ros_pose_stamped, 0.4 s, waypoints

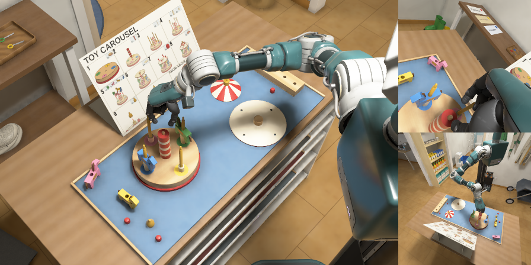R 477 -334 230, 2 13 -99, 98 -18 0, 17, tips 15 25 124, 15 70 125, 7 43 74, -10 41 66, -21 39 60. Base. Camera 392 365 1193, -1 -56 -83, -100 2 1
pose: {position: {x: 0.4767, y: -0.3340, z: 0.2303}, orientation: {x: -0.767, y: -0.638, z: -0.052, w: 0.043}}
gripper: {position: 0.0166}
thumb: {thumb_x: 0.0152, thumb_y: 0.0248, thumb_z: 0.1245}
index: {index_x: 0.0148, index_y: 0.0695, index_z: 0.1253}
middle: {middle_x: 0.0066, middle_y: 0.0433, middle_z: 0.0739}
ring: {ring_x: -0.0101, ring_y: 0.0405, ring_z: 0.0660}
little: {little_x: -0.0211, little_y: 0.0390, little_z: 0.0599}
base: {forward: 0.0000, left: 0.0000, turn_left: 0.000}

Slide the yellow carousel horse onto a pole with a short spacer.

pose: {position: {x: 0.4993, y: -0.2947, z: 0.2353}, orientation: {x: -0.890, y: -0.452, z: -0.056, w: 0.027}}
thumb: {thumb_x: 0.0151, thumb_y: 0.0250, thumb_z: 0.1244}
index: {index_x: 0.0148, index_y: 0.0682, index_z: 0.1253}
middle: {middle_x: 0.0065, middle_y: 0.0434, middle_z: 0.0742}
little: {little_x: -0.0208, little_y: 0.0390, little_z: 0.0601}
base: {forward: 0.0000, left: -0.0001, turn_left: 0.000}
